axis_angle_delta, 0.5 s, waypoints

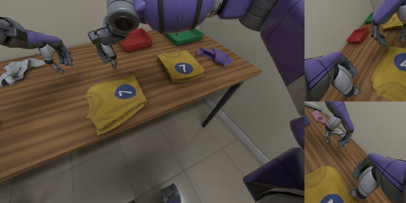R 590 -29 166, 8 3 -100, 91 40 8, 30, tips 15 24 124, 21 69 125, 4 69 125, -12 70 122. L 631 127 166, 0 0 -100, -85 52 0, 30, tips 15 -25 125, 21 -69 125, 4 -69 125, -13 -70 121. Base. Head -23 53. Camera 177 -29 433, 55 -23 -80, -38 -92 0

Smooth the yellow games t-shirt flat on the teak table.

right position: 0.1 0.1 -0.1; gripper: 3.1; thumb: 0.0 -0.1 0.0; index: 0.0 0.0 0.0; middle: 0.0 0.0 0.0; ring: 0.0 0.0 0.0
left position: 0.1 0.1 0.0; rotation: 0.34 0.94 -0.03 0.1; gripper: 3.0; thumb: 0.0 -0.1 0.0; index: 0.0 0.1 0.0; middle: 0.0 0.0 0.0; ring: 0.0 0.0 0.0
base: 1.8 -7.8 11.3
head: -0.1 -0.1
